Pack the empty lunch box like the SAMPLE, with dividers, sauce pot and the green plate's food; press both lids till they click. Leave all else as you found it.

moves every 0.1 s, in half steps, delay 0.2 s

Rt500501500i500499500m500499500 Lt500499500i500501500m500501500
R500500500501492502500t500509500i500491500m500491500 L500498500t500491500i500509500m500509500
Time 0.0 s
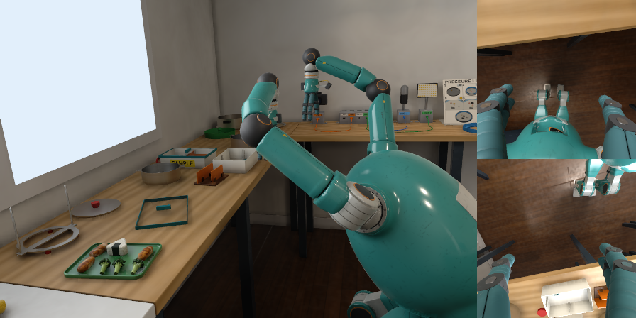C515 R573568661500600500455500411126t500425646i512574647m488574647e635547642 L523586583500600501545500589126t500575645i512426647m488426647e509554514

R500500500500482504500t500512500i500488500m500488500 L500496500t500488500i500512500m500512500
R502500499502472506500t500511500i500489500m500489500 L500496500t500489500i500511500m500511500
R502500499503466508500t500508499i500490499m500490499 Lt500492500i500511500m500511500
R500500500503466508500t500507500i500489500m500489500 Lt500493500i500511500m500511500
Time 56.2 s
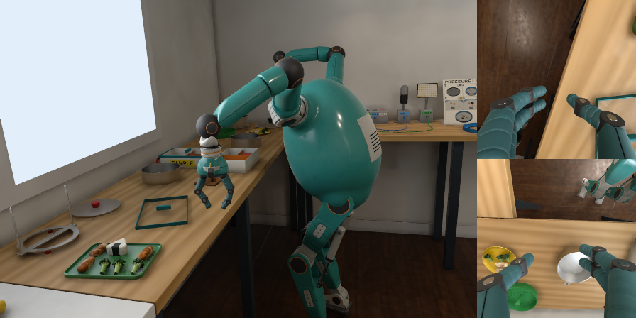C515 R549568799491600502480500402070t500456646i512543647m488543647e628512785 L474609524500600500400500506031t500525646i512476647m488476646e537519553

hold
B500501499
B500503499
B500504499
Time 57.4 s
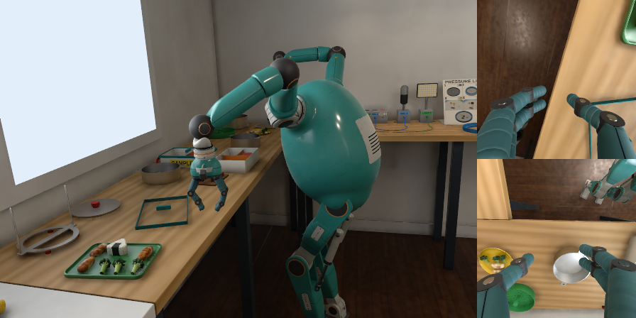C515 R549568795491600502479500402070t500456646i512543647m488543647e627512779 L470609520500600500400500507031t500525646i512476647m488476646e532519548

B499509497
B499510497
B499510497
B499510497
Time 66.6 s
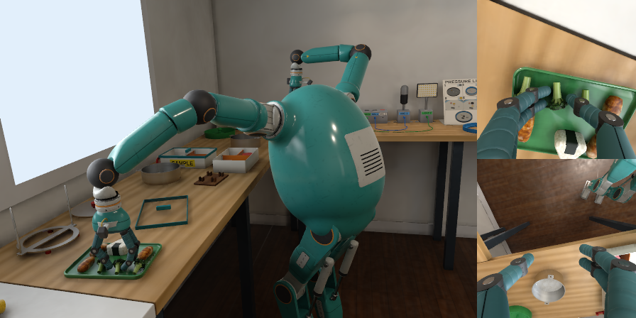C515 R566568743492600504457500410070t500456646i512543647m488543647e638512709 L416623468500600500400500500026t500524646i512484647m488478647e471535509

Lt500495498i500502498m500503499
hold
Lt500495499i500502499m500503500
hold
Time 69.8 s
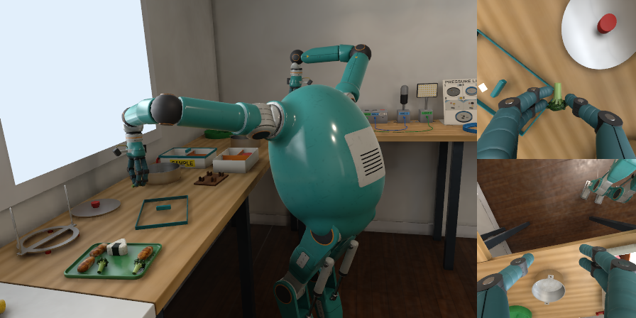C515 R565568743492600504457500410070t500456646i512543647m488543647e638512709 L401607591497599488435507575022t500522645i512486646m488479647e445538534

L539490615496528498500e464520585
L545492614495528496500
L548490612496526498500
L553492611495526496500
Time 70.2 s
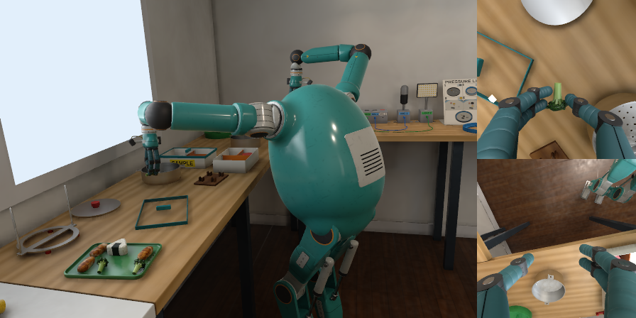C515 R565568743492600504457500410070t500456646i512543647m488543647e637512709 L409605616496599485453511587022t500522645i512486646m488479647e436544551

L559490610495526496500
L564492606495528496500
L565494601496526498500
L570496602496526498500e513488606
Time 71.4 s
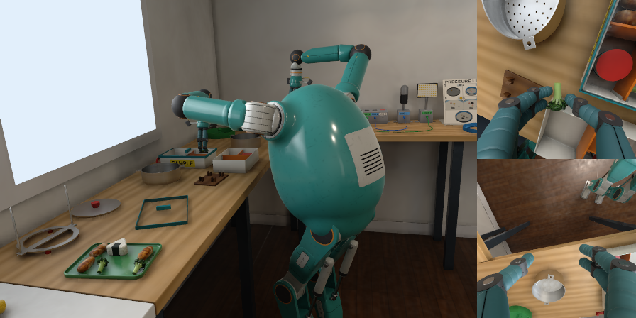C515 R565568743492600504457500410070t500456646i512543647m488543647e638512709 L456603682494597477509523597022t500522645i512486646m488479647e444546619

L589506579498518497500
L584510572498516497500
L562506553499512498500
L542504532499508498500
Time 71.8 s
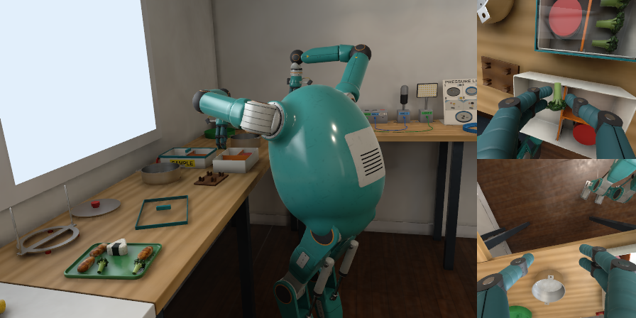C515 R566569743492600504457500410070t500456646i512543647m488543647e638512709 L476604699493597476523526594022t500522645i512486646m488479647e462546638

L519500514
L505500504
hold
hold
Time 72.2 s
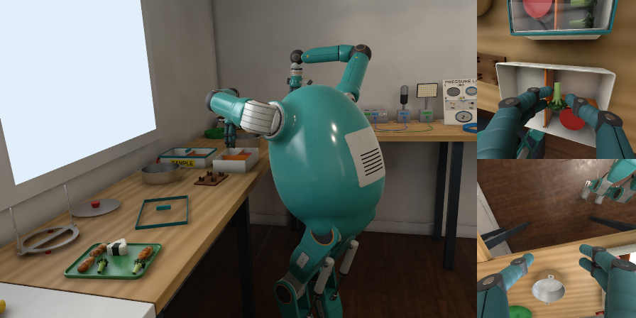C515 R565568743492600504457500410070t500456646i512543647m488543647e638513709 L483605705493597475528526592022t500522645i512486646m488479647e474547646

L498500501502484506500
L498500501502464511500
L501500502504450514500
L500500500505440516500i500502500m500506498
L498500501506434517500
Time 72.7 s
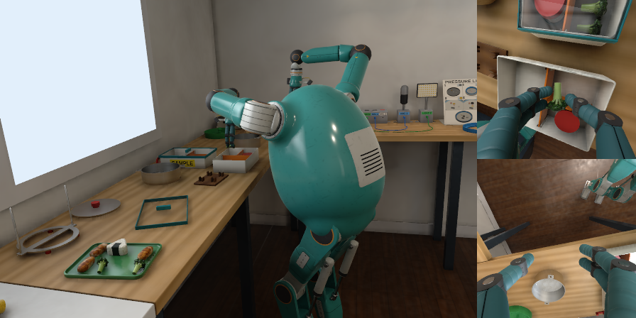C515 R566568743492600504457500410070t500456646i512543647m488543647e638513709 L483605706492596475510526596022t500522645i512486646m488479647e474547647

L498498501507430519500
L501498502506426520500
L501500502507424522500
L499500503507422522500
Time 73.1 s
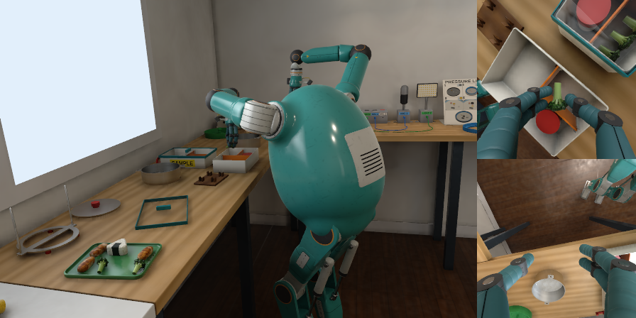C515 R565568743492600504457500410070t500456646i512543647m488543647e638513709 L483605706492597476459519589022t500522645i512486647m488479646e474546647

L498498501509418521500
L498500501510418522500
L498500501508418523500
L500500500507418522500
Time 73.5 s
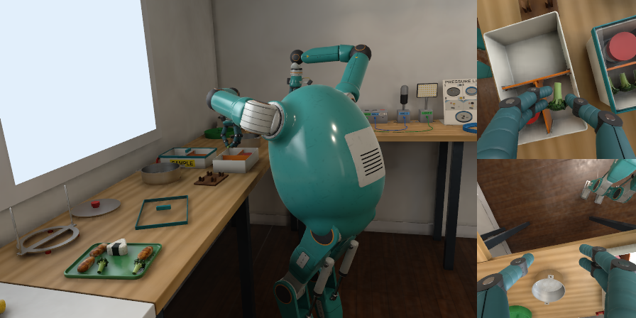C515 R566568743492600504457500410070t500456646i512543647m488543647e638513709 L483605706491597476413504550022t500522645i512486647m488479646e475546647

L500498500509418521500
L498498501509420521500
L498500501509422521500
L501500502509424521500
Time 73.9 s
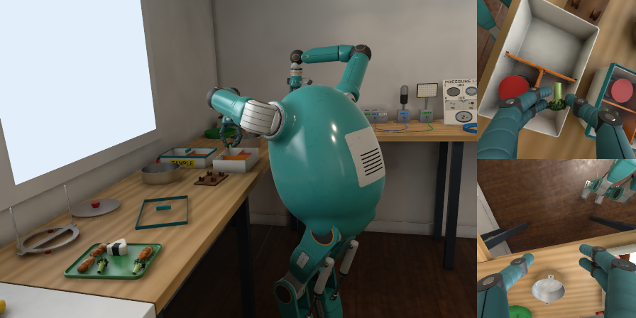C515 R566568743492600504457500410070t500456646i512543647m488543647e638513709 L483605706490597476401487490022t500522645i512486647m488479646e475544647

L501498502509428521500
L501500502507432519500
L498500501508436516500
L498500501507442515500
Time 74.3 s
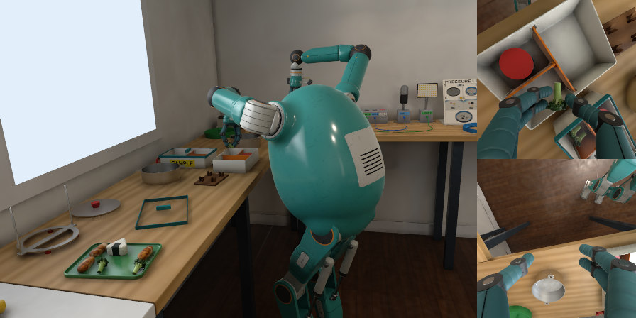C515 R566568743492600504457500410070t500456646i512543647m488543647e638513709 L483605707489596476425476438022t500522645i512486647m488479646e476543647

L499502503506452513500
L501514502504472507500
L500526500
L500542500
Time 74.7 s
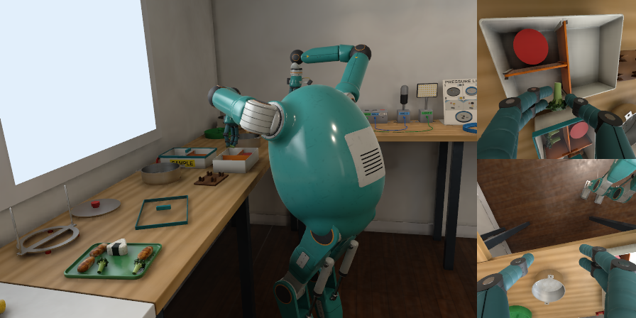C515 R565568743492600504457500410070t500456646i512543647m488543647e638513709 L483605707489597477458474413022t500522645i512486647m488479646e477543647

L500552500
L500554500
L500552500
L501540502
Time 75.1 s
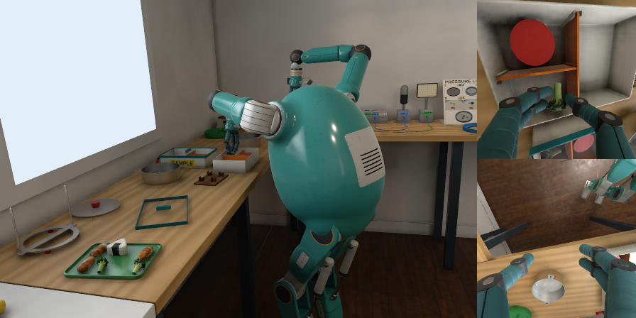C515 R565568743492600504457500410070t500456646i512543647m488543647e638513709 L483615707489597477459474412022t500522645i512486647m488479646e476547648

L500526500t500496499m500504499
L500512500t500499500i500501500m500501500
Lt500501500i500499500m500499500
Lt500502500i500498500m500498500
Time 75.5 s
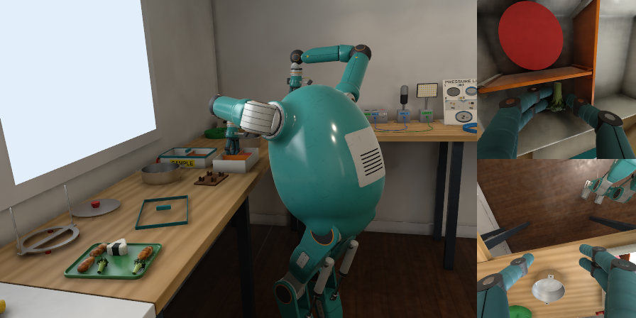C515 R566568743492600504457500410070t500456646i512543647m488543647e638513709 L483622707489597477459474413022t500522645i512486647m488479646e477552648

Li500498500
Li500498500m500499500
Lt500499500i500494500m500501500
Lt500499500
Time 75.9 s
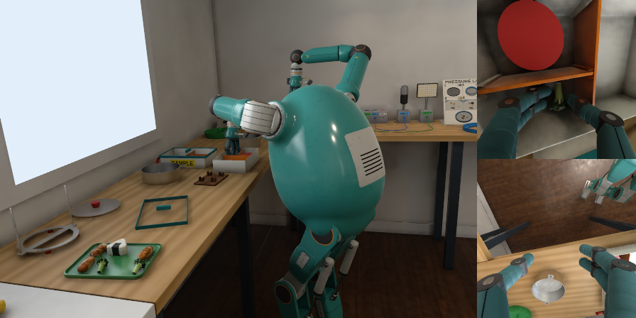C515 R566568743492600504457500410070t500456646i512543647m488543647e638513709 L483622707489597477459474413026t500524646i512484647m488477646e477552648

Lm500501500
hold
hold
hold
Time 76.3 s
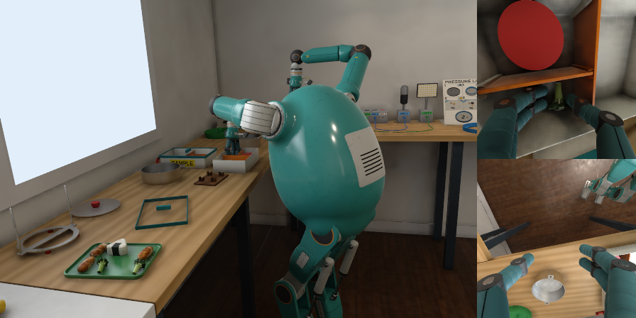C515 R566568743492600504457500410070t500456646i512543647m488543647e638513709 L483622707489597477459474413027t500523646i512479647m488478646e477552648

hold
hold
hold
hold
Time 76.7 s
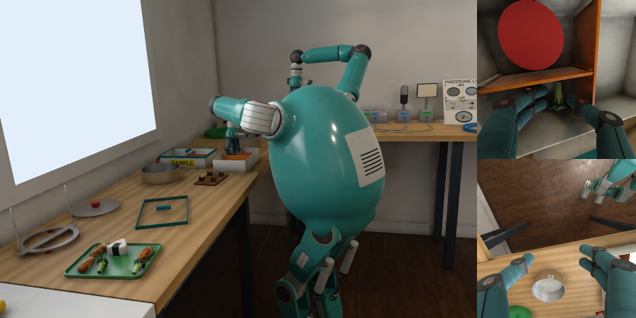C515 R566568743492600504457500410070t500456646i512543647m488543647e638513709 L483622707489597477459474413027t500523646i512478647m488478646e477552648

hold
hold
L500482500
L500460500
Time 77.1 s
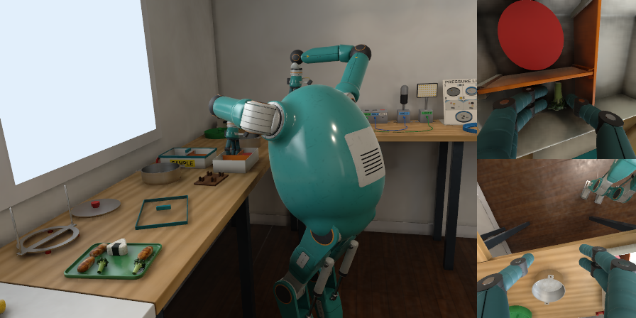C515 R566568743492600504457500410070t500456646i512543647m488543647e638513709 L483622707489597477459474413027t500523646i512478647m488478646e477552648

L500432500
L495416496t500504500i500496500m500496500
L471432481t500512500i500487500m500488500
L442458461500498500500t500515500i500485500m500485500
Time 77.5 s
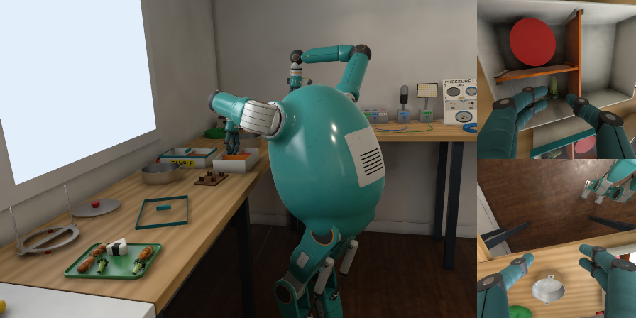C515 R566568743492600504457500410070t500456646i512543647m488543647e638513709 L483611707489597477459475412028t500523646i512478647m488478646e476548648

L417478441502496499500
L402488430
L401496423502498499500
L404498421503496498500
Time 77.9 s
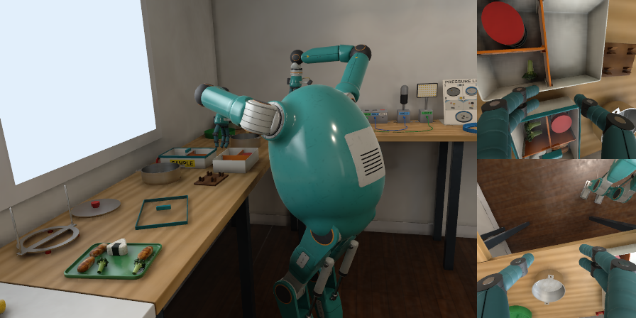C515 R565569743492600504457500410070t500456646i512543647m488543647e638513709 L468603697489597478460476412055t500537646i512465647m488465646e464540639

L404500417503496498500
L407502415502496499500
L410500413503496501500
L414500410503496501500
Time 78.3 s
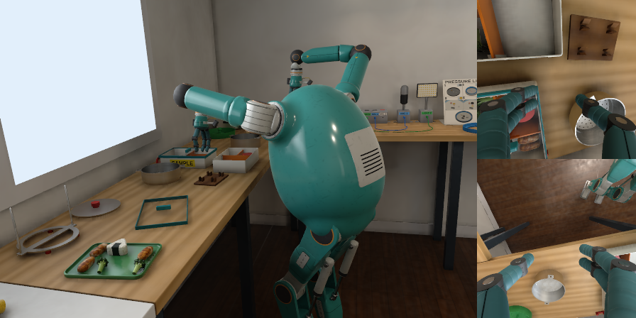C515 R566568743492600504457500410070t500456646i512543647m488543647e638513709 L447602680491598480462478410058t500538646i512463647m488463646e447537620

L417502408503496498500
L418504403503496498500
L423506399503496501500
L428506396503496501500e488492401
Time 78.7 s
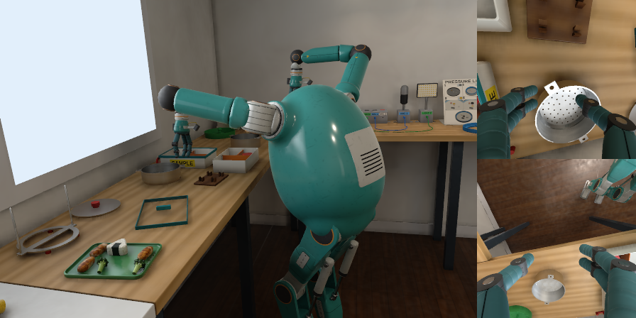C515 R566568743492600504457500410070t500456646i512543647m488543647e638513709 L428603660492598483465481408058t500538646i512463647m488463646e437536598

L434508393503496498500
L438508392503496498500
L446510390503496498500
L451508387504494500500
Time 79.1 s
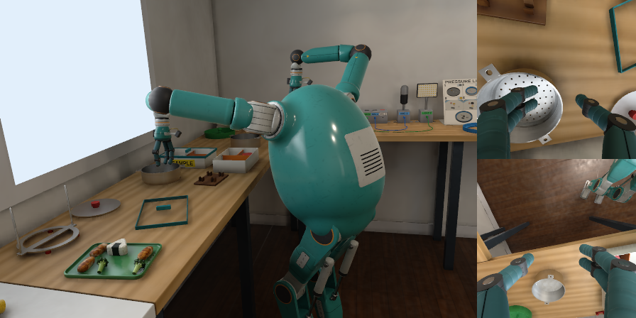C515 R566568743492600504457500410070t500456646i512543647m488543647e638513709 L412604637493599486467484407058t500538646i512463647m488463646e434535576

L456508383504494500500
L461510380504496500500
L467510379503496498500
L472508375503496498500
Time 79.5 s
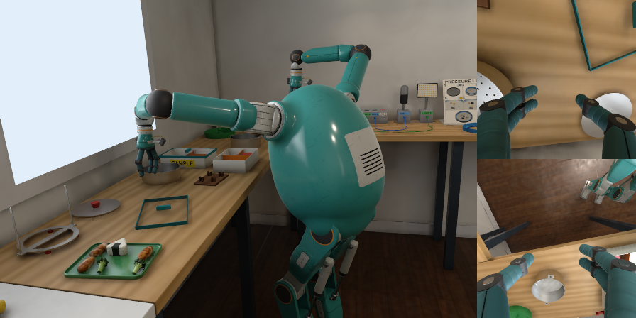C515 R566568743492600504457500410070t500456646i512543647m488543647e638513709 L402606612495599489471488405058t500538646i512463647m488463646e436536554

L479506375503496498500
L485506377503496501500
L492504377503496501500
L498504375503496498500
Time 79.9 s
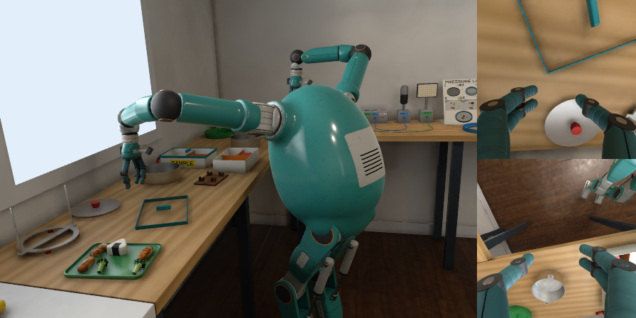C515 R565568743492600504457500410070t500456646i512543647m488543647e638513709 L396608584496600492473491404058t500538646i512463647m488463646e445536536

L502502373503496498500
L507502374503496498500e555496445
L513500375503494498500e556500450
L516500378e555498455
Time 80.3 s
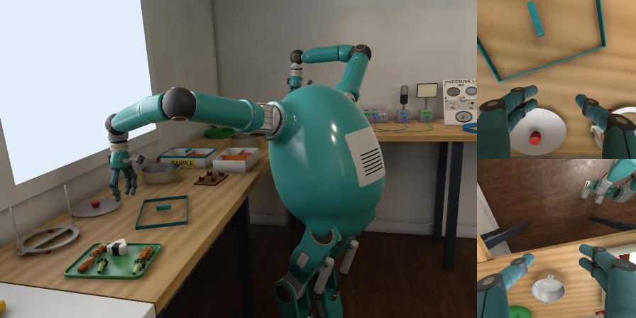C515 R566568743492600504457500410070t500456646i512543647m488543647e638513709 L395609557497600494476494403058t500538646i512463647m488463646e456533521

L523500376502496499500e553498461
L525500377503496498500e556498464
L528502377503496498500e548500471
L530500381e545502474
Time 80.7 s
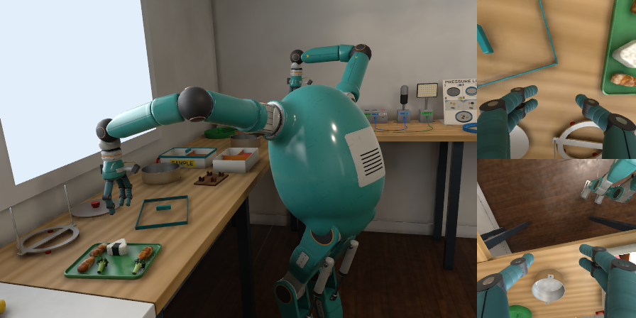C515 R565568743492600504457500410070t500456646i512543647m488543647e638512709 L399609529499600497480497402058t500538646i512463647m488463646e469533511

L532502384502498499500e541504478
L532502391502496499500e531506482
L525502417e521506489
L514502448
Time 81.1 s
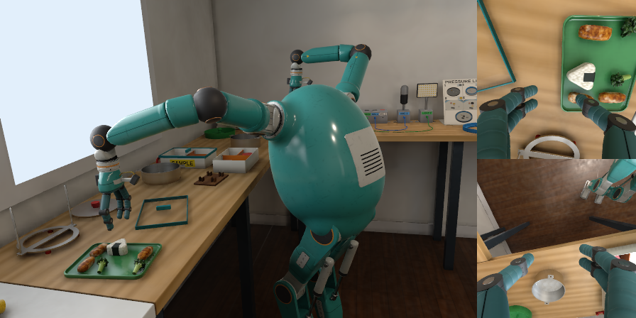C515 R566569743492600504457500410070t500456646i512543647m488543647e638512709 L406610503500600499482499402058t500538646i512463647m488463646e478534505

L507500474500500500500
hold
hold
hold
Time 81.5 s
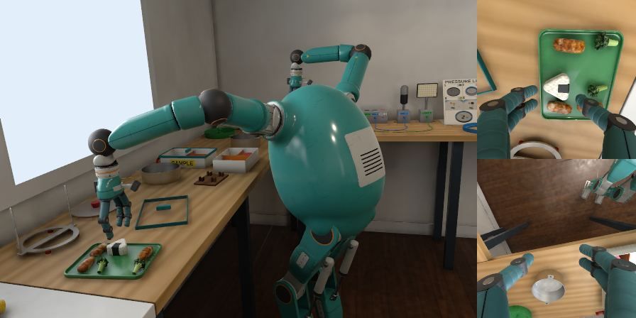C515 R565568743492600504457500410070t500456646i512543647m488543647e638512709 L409610493500600500482500402058t500538646i512463647m488463646e482535504

L498518501499498498500
L496534500499496498500
L497544499
L499548498
L500538500
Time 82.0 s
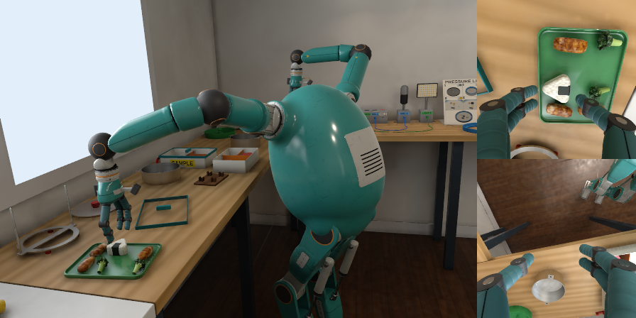C515 R566568743492600504457500410070t500456646i512543647m488543647e638512709 L409613493500600499484499401058t500538646i512463647m488463646e480535504

L500524500e494512499
L500512500
hold
hold
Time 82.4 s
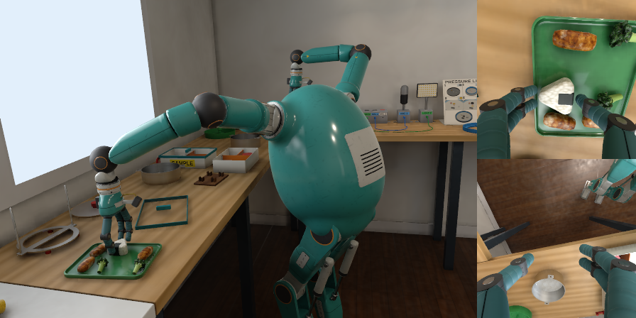C515 R565568743492600504457500410070t500456646i512543647m488543647e638512709 L409622493500600499484500401058t500538646i512463647m488463646e478537504

Lt500496500i500504500m500504500
Lt500495500i500505500m500505500
Lt500495500i500505500
Lt500495500i500505500m500505500
Lt500495500i500505500m500505500
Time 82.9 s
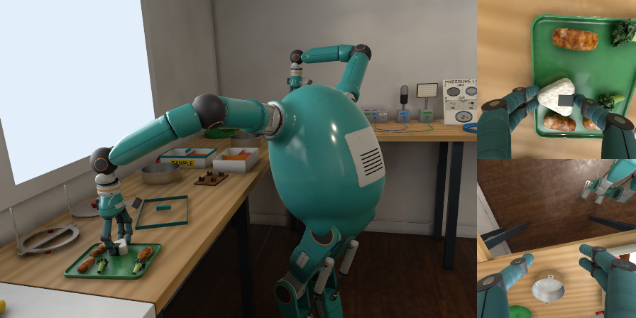C515 R566568743492600504457500410070t500456646i512543647m488543647e638512709 L408622493500600499484499401051t500535646i512466647m488466646e478538504

Lt500500499i500501500m500505500
Lm500505500
Lm500505500
Lm500505500
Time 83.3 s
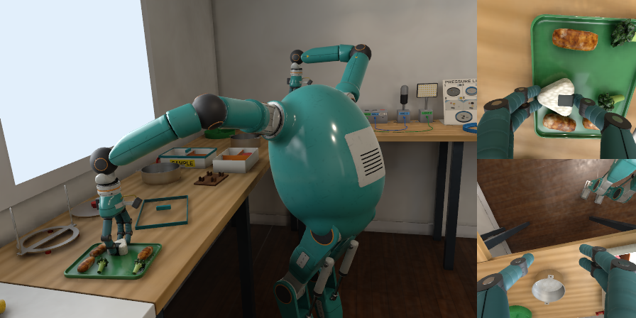C515 R566568743492600504457500410070t500456646i512543647m488543647e638512709 L408622493500600499484499401047t500533646i512468647m488471646e478538504

Lt500497500i500503499m500501500
Lt500493499i500505499m500502499
Lm500501499
Li500505499m500503499
